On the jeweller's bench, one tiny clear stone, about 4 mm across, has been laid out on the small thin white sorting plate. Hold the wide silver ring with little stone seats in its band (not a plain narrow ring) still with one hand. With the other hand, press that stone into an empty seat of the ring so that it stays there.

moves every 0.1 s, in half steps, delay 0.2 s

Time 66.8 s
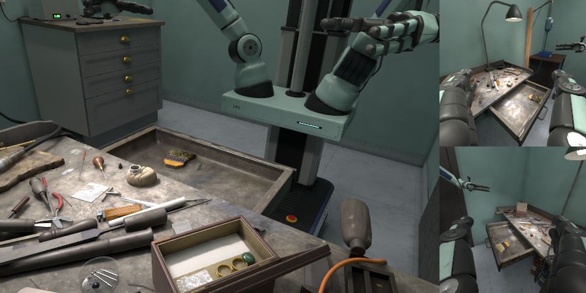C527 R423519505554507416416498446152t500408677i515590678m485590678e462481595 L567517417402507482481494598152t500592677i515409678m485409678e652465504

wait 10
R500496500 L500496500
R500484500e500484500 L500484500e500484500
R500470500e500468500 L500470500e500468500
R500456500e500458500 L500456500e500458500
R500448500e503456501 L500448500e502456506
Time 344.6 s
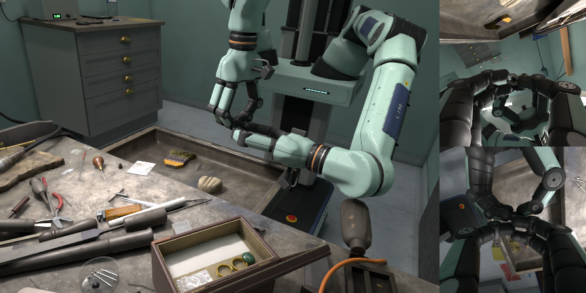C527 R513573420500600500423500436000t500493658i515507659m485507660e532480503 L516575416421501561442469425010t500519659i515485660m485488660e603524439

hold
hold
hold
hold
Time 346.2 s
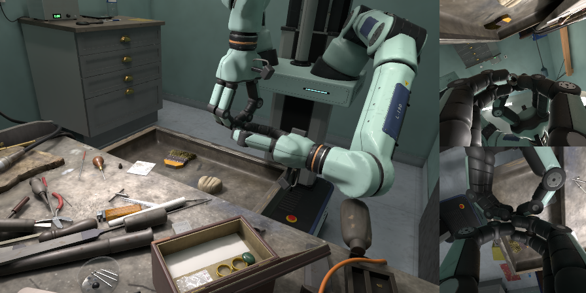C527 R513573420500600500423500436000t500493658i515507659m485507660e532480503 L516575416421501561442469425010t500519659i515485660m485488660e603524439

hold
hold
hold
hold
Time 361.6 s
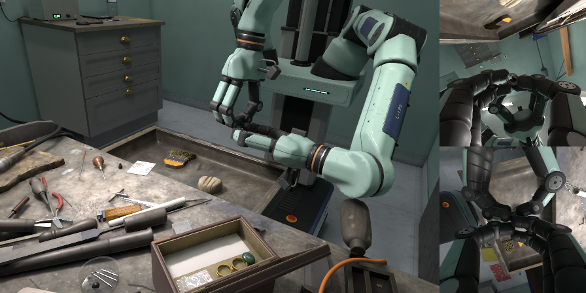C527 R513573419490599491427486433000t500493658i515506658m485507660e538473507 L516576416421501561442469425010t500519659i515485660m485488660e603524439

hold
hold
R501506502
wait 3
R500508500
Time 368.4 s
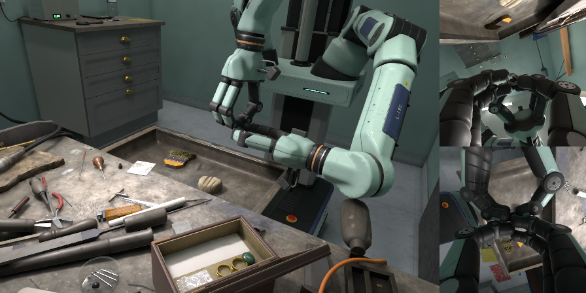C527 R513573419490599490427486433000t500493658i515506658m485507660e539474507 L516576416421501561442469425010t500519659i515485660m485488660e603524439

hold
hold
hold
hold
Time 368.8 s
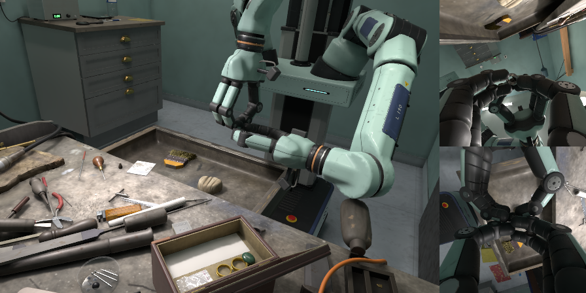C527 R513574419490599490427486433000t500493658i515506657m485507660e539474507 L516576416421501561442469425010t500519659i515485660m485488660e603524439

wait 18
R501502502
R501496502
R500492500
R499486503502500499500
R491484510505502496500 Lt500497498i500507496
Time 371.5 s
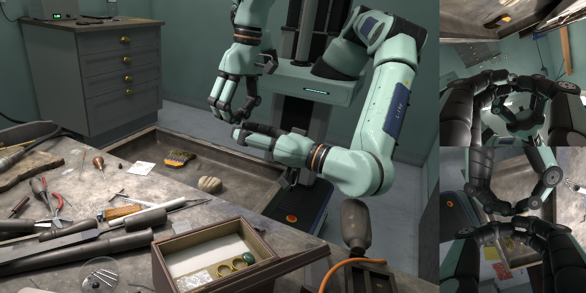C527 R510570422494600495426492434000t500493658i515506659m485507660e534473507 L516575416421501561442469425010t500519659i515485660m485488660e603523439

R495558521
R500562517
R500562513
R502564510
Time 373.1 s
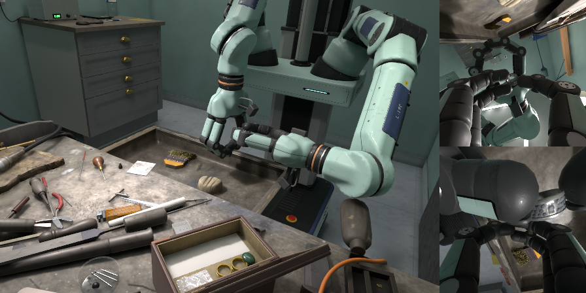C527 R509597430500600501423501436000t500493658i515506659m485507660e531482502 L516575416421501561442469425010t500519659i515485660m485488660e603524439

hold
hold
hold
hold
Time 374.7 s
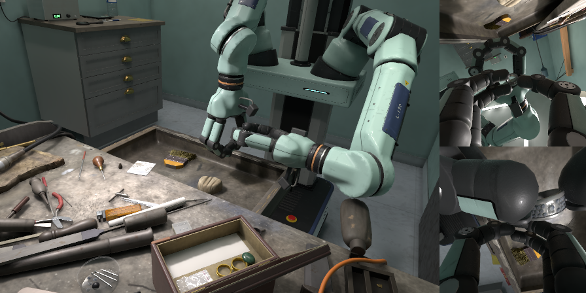C527 R509597430500600501423501436000t500493658i515506659m485507660e531482502 L516575416421501561442469425010t500519659i515485660m485488660e603524439

hold
hold
hold
hold
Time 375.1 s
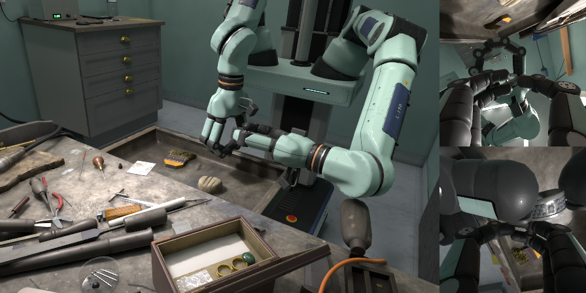C527 R509597430500600501423501436000t500493658i515506659m485507660e531482502 L516575416421501561442469425010t500519659i515485660m485488660e603524439

hold
hold
hold
hold
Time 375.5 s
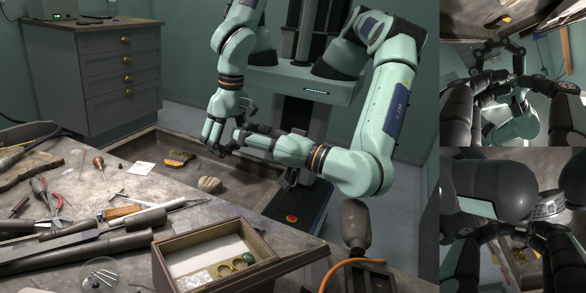C527 R509597430500600501423501436000t500493658i515506659m485507660e531482502 L516575416421501561442469425010t500519659i515485660m485488660e603524439

hold
hold
hold
hold
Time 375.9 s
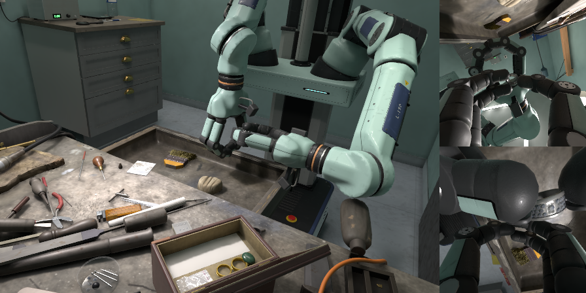C527 R509597430500600501423501436000t500493658i515506659m485507660e531482502 L516575416421501561442469425010t500519659i515485660m485488660e603524439

hold
R499484498
R497466497
R496452495
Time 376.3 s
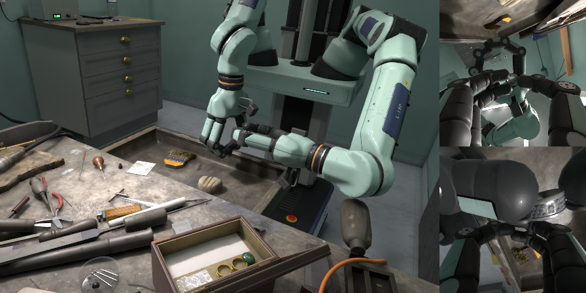C527 R509596430500600501423501436000t500493658i515506659m485507660e531481503 L516575416421501561442469425010t500519659i515485660m485488660e603524439

R496446495501500502500
R496442491500500506500
R500440489500500513500
R504444488503502518500
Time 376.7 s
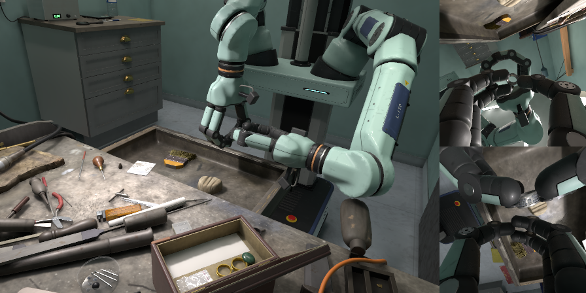C527 R508584428498600500423499436000t500493658i515506659m485507660e532476505 L516575416421501561442469425010t500519659i515485660m485488660e603524439

R507444485504502522500
R512450481503500520500
R516456475502500516500
R516472475
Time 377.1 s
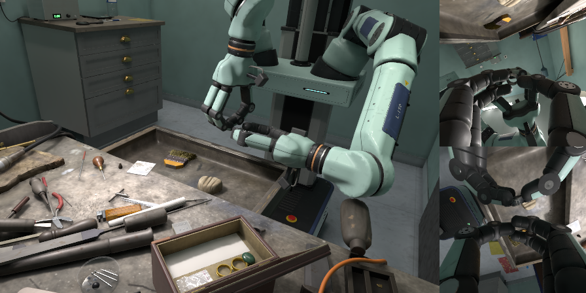C527 R509573425485599502424489436000t500493658i515506659m485507660e540476506 L516575416421501561442469425010t500519659i515485660m485488660e603524439

R516488479
R510500488
R508508493
R503510497
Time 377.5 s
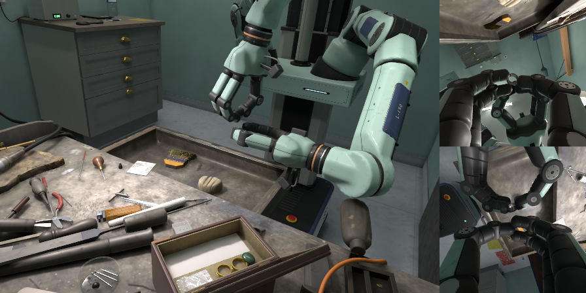C527 R512569421481598502424487436000t500493658i515506659m485507660e542480504 L516575416421501561442469425010t500519659i515485660m485488660e603524439

R500508500
R501506502
R500504500
R500502500
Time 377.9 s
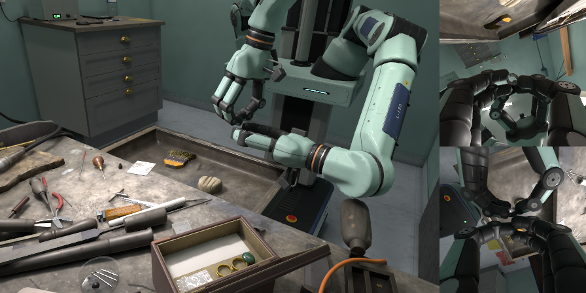C527 R513571420481598502424487436000t500493658i515506659m485507660e542481504 L516575416421501561442469425010t500519659i515485660m485488660e603524439

hold
hold
hold
hold
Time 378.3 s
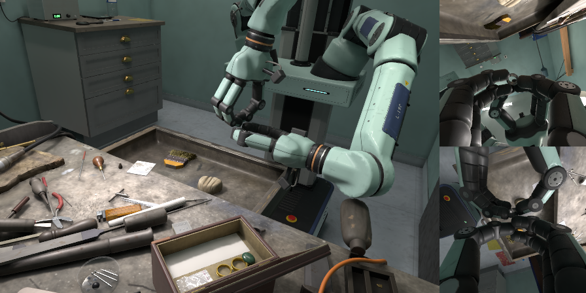C527 R513571420481598502424487436000t500493658i515506659m485507660e542481504 L516575416421501561442469425010t500519659i515485660m485488660e603524439

hold
hold
hold
hold
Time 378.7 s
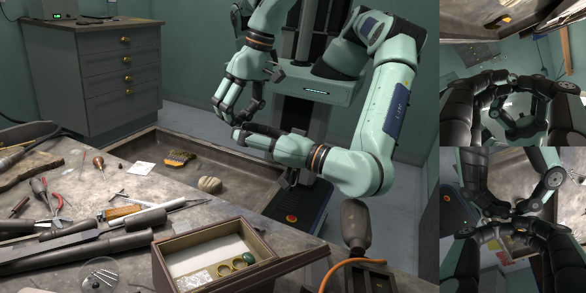C527 R513571420481598502424487436000t500493658i515506659m485507660e542481504 L516575416421501561442469425010t500519659i515485660m485488660e603524439

hold
hold
hold
Lt500496498i500505497m500501500
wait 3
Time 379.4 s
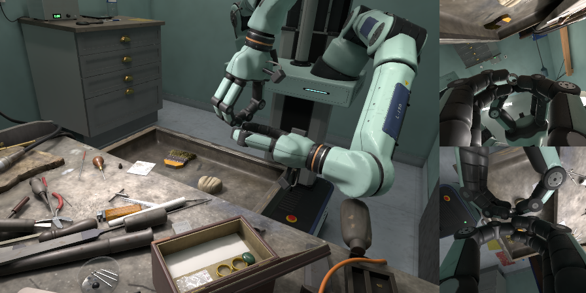C527 R513571420481598502424487436000t500493658i515506659m485507660e542481504 L516575416421501561442469425010t500519659i515485660m485488661e603524439

hold
hold
hold
hold
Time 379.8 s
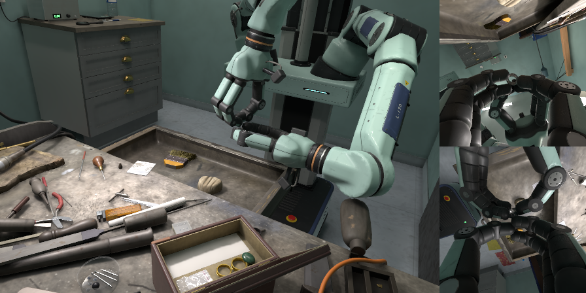C527 R513571420481598502424487436000t500493658i515506659m485507660e542481504 L516575416421501561442469425010t500519659i515485660m485488661e603524439

R500500500
R500502500
R502504499
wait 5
R500502500
hold
hold
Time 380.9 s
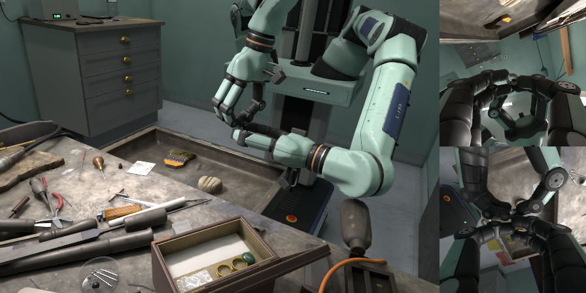C527 R513572420481598502424487436000t500493658i515506659m485507660e542482503 L516575416421501561442469425010t500519659i515485660m485488661e603524439

hold
hold
R500502500e508504499
hold
R501502502501500502500
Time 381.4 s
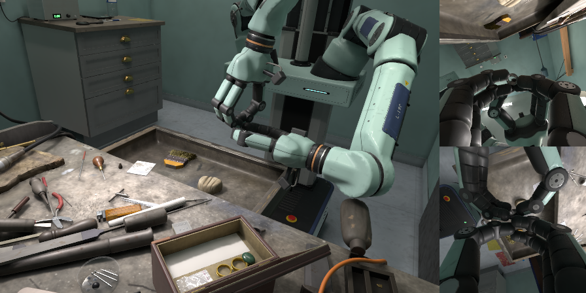C527 R513572420481598502424487436000t500493658i515506659m485507660e542482503 L516575416421501561442469425010t500519659i515485660m485488661e603524439

hold
hold
R500500500 Lt500496498m500503498
Lt500495497i500506497
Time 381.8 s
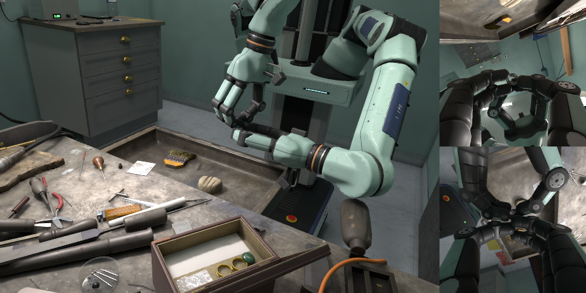C527 R513572420480598502424486436000t500493658i515506659m485507660e543482503 L516575416421501561442469425010t500519659i515485660m485487661e603524439

R500502500
R500504500 Lt500497498i500505497m500502499
Li500506497m500503499
Lt500496498
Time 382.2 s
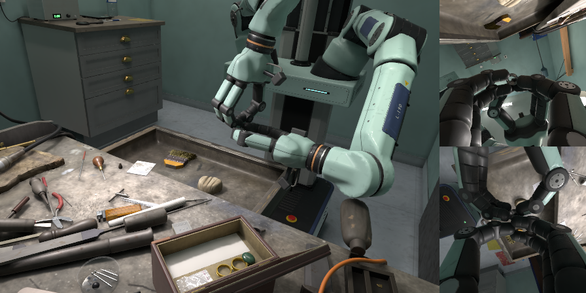C527 R513572420480598502424486436000t500493658i515506659m485507660e543482503 L516575416421501561442469425010t500519659i515485660m485487660e603524439

Li500507496m500504498
Lt500495497
hold
hold
R501504502 Lt500495498
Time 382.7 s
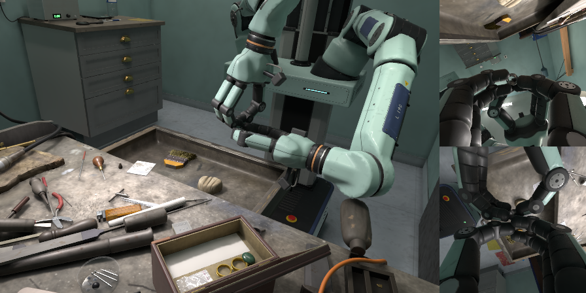C527 R513572420480598502424486436000t500493658i515506659m485507660e543482503 L516575416421501561442469425010t500519658i515485660m485487660e603524439

hold
R501504502
hold
hold
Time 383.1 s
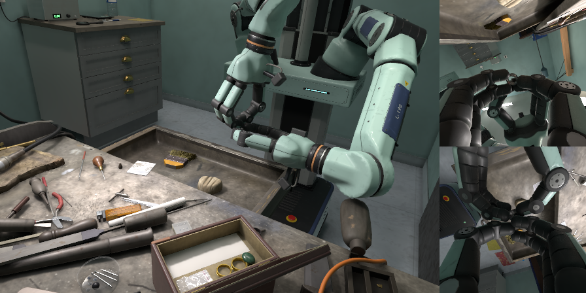C527 R513572420481598502424486436000t500493658i515506658m485507660e543482503 L516576416421501561442469425010t500519659i515485660m485487661e603524439

R501506502
hold
R501506502
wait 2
R501508502
hold
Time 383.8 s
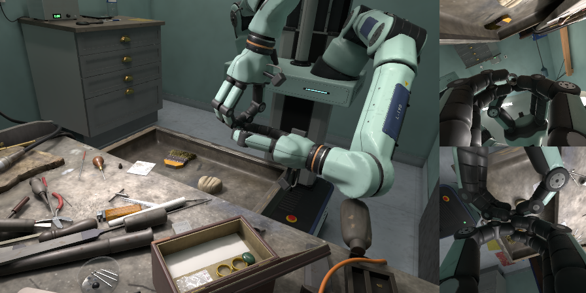C527 R513573420481598502424486436000t500493658i515506658m485507660e543482503 L516576416421501561442469425010t500519659i515485660m485487661e603524439

R501508502
hold
hold
hold
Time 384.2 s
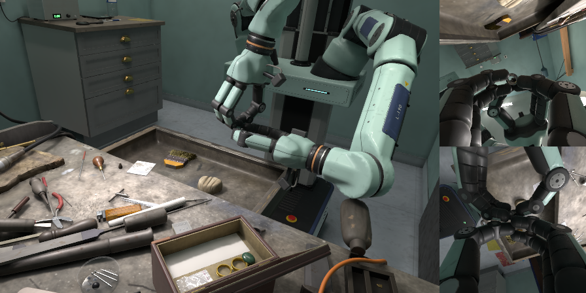C527 R513573420481598502424486436000t500493658i515506658m485507660e543482503 L516576416421501561442469425010t500518659i515485660m485487661e603524439

R501508502
R501510502
hold
hold
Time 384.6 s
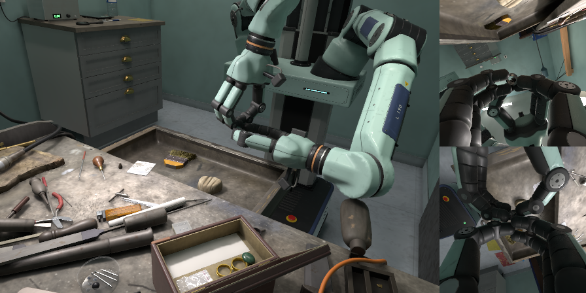C527 R513573420481598502424486436000t500493658i515506657m485507660e543482503 L516576416421501561442469425010t500518658i515484661m485487660e603524439

hold
hold
hold
hold
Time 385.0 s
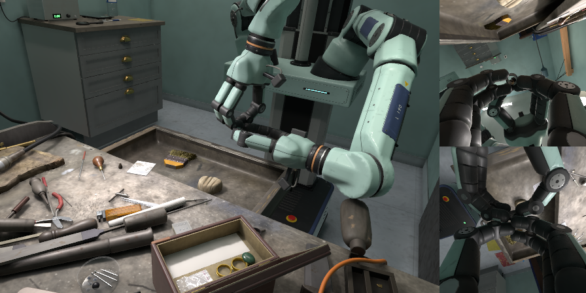C527 R513573420481598502424486436000t500493658i515506657m485507660e543482503 L516576416421501561442469425010t500518658i515484661m485488660e603524439

hold
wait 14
Lt500497499i500509494
hold
hold
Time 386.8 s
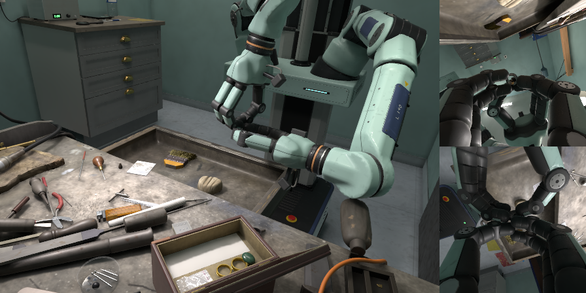C527 R513573420481598502424486436000t500493658i515506657m485507660e543482503 L516576416421501561442469425010t500518658i515484661m485488660e603524439

hold
hold
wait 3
R499502503
R499496503
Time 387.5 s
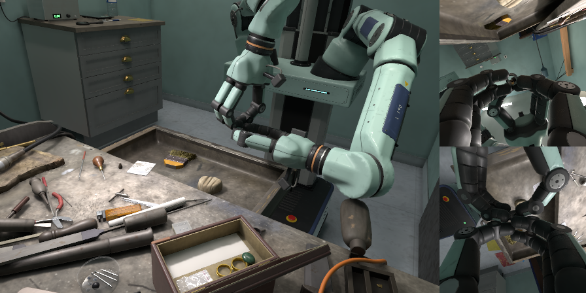C527 R513573420481598502424486436000t500493658i515506657m485507660e543482503 L516576416421501561442469425010t500518659i515484661m485488660e603524439

R499490503
R499486503500500500500
R492484507500500494500
R484486514499500485500 Lt500497499i500506497m500501499
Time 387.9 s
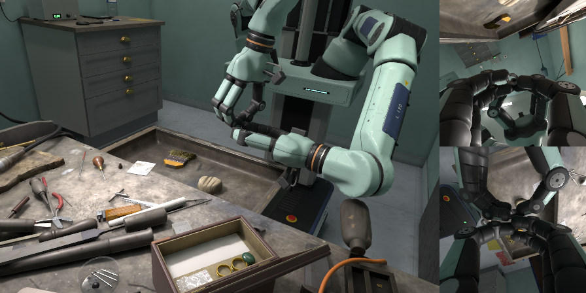C527 R513571420481598502424487436000t500493658i515506659m485507660e543481504 L516575416421501561442469425010t500519659i515485660m485488660e603523439

R474500522499498475500
R474518527498498471500
R484542525499500479500 Lm500502499
R495558521
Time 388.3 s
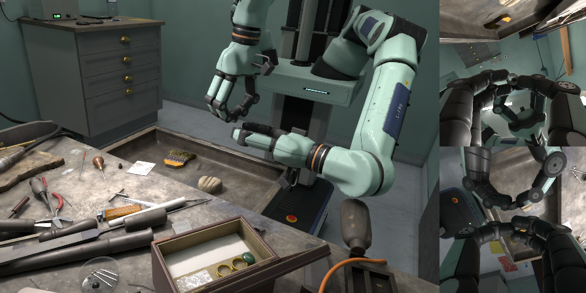C527 R509571424496600501423498436000t500493658i515506659m485507660e533475506 L516575416421501561442469425010t500519659i515485660m485488660e603523439

R500566517499500498500
R499566515
R500566513
R505566509
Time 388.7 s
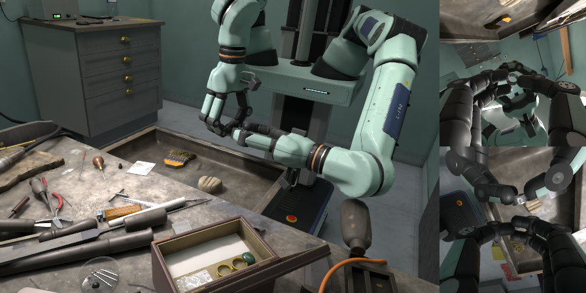C527 R508586429500600501423500436000t500493658i515506659m485507660e531477505 L516575416421501561442469425010t500519659i515485660m485488660e603523439

R504552505
R501536504
R501516502
hold
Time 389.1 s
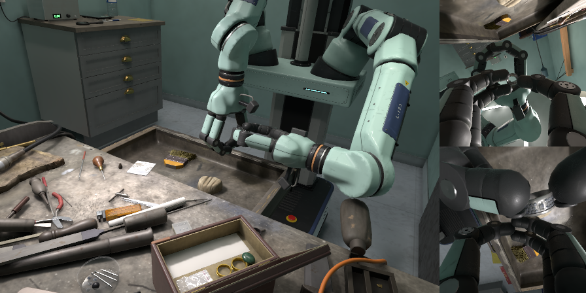C527 R509596430500600501423500436000t500493658i515506659m485507660e531481502 L516575416421501561442469425010t500519659i515485660m485488660e603523439

hold
hold
R501500502
hold
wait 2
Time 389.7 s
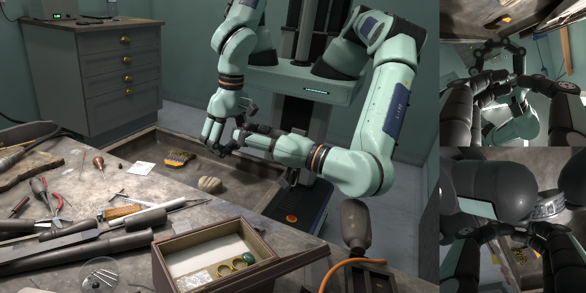C527 R509597430500600500423500436000t500493658i515506659m485507660e531481502 L516575416421501561442469425010t500519659i515485660m485488660e603524439

hold
hold
hold
hold
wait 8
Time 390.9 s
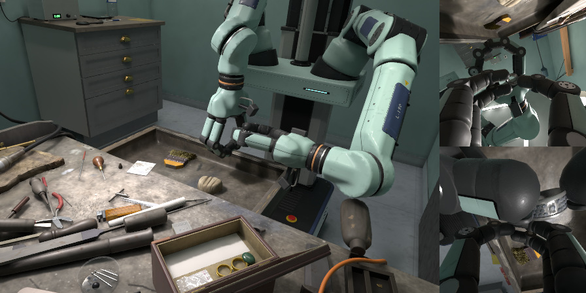C527 R509597430500600500423500436000t500493658i515506659m485507660e531481502 L516575416421501561442469425010t500519659i515485660m485488660e603524439

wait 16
Lt500497498i500505498
hold
hold
hold
hold
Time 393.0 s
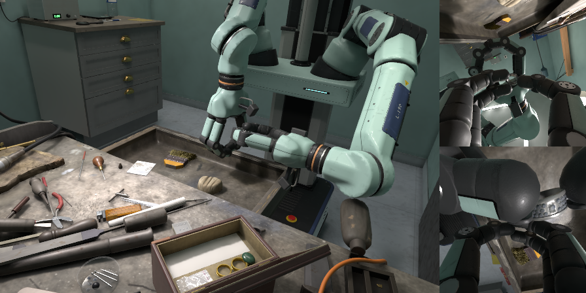C527 R509597430500600500423500436000t500493658i515506659m485507660e531481502 L516575416421501561442469425010t500519659i515485660m485488660e603524439

hold
hold
hold
hold
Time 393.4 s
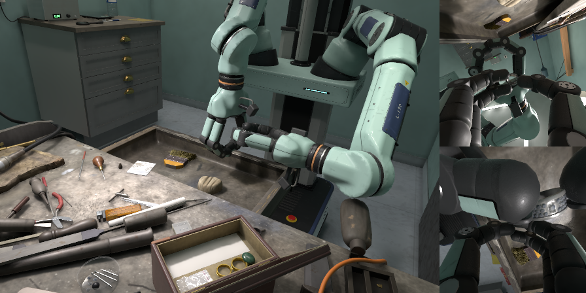C527 R509597430500600500423500436000t500493658i515506659m485507660e531481502 L516575416421501561442469425010t500519659i515485660m485488660e603524439

hold
hold
hold
hold
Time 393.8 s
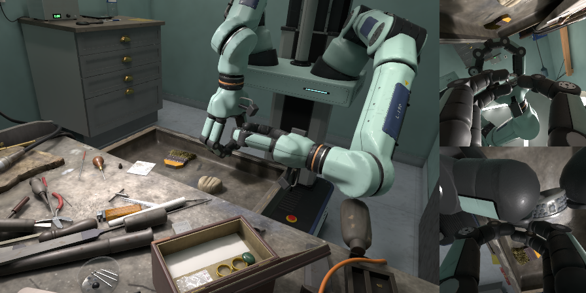C527 R509597430500600500423500436000t500493658i515506659m485507660e531481502 L516575416421501561442469425010t500519659i515485660m485488660e603524439

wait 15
Rm500498500
Rm500504502
Rt500500499
Rm500504502
Rm500504502
Rm500504502
Rt500501500m500504502
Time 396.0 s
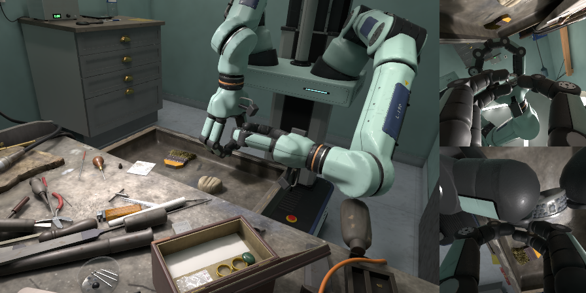C527 R509597430500600500423500436000t500492658i515506659m485511662e531481502 L516575416421501561442469425010t500519659i515485660m485488660e603524439

Rm500504502
Rm500504502
Rm500504502
Rm500504502
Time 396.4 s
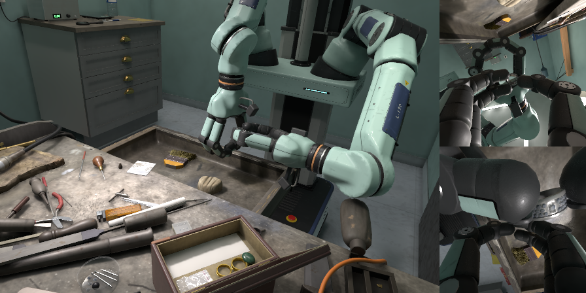C527 R509597430500600500423500436000t500492658i515506659m485515664e531481502 L516575416421501561442469425010t500519659i515485660m485488660e603524439

Rm500504501
Rm500504501
R498494501m500504501
R493486503m500504501
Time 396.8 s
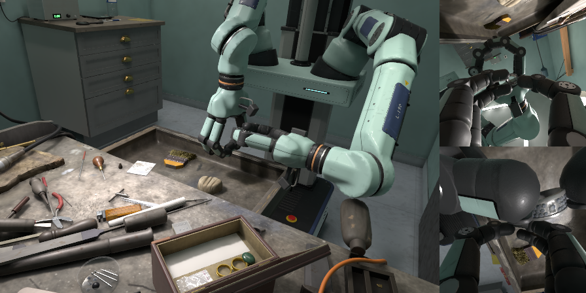C527 R509597430500600500423500436000t500493658i515506659m485520666e531481502 L516575416421501561442469425010t500519659i515485660m485488660e603524439

R485476506m500504501
R481470507m500504501
R479466508497502499500m500504501 L502498499
R478464504496504500500m500504501 L509498496
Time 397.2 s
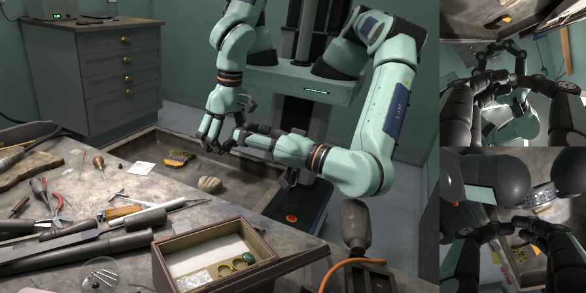C527 R507593431500600500423500436000t500493658i515506659m485524667e530478504 L516575416421501561442469425010t500519659i515485660m485488660e603524439

R477466502493506498500m500504501 L515496494
R478468498490508497500m500504501e493474515 L518494491
R477468496489512498500m500504501e494472517 L520494490
R479468495487512499500m500504501e490470519 L522494490
